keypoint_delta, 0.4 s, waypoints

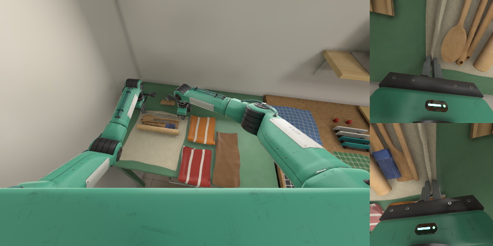R -9 711 536, 0 100 1, 19 -1 98, 7. L -265 710 587, 1 100 0, -18 0 -98, 6. Base. Head 0 55. Camera 1504, 0 82 57, 100 0 0

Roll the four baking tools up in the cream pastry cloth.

R497481488505501516503498507 L496482487501502516499500507 B500500500
